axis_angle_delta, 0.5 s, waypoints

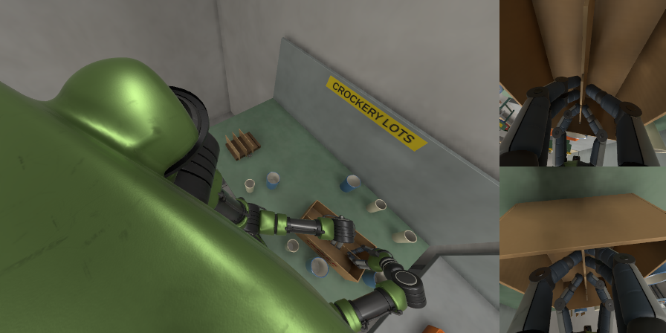R 418 -268 75, -10 37 -92, -99 -8 8, 0, tips 0 -8 145, 12 7 146, -12 7 146. L 414 -194 79, -11 -33 -94, 99 1 -12, 6, tips 0 13 144, 12 -11 146, -12 -10 146. Base. Camera 78 45 921, 33 34 -88, 72 -70 0

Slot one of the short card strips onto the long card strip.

right position: 0.0 0.0 0.0; thumb: 0.0 1.0 -0.5; index: 0.0 -0.7 -0.3; middle: 0.0 -0.7 -0.3
left position: 0.6 4.3 5.2; rotation: -0.17 -0.09 0.98 22.6; gripper: 1.2; thumb: 0.0 0.2 0.0; index: 0.0 -0.4 0.1; middle: 0.0 -0.4 0.1
base: 0.0 0.0 0.0
